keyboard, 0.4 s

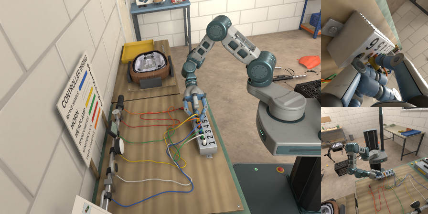R 88 720 844, 5 52 -85, 3 -85 -52, 0, tips 0 19 132, 15 0 160, 0 -19 97, -13 0 159. Base. Camera 790, -7 60 80, 99 12 0

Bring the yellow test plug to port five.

> ring 0 0 -1
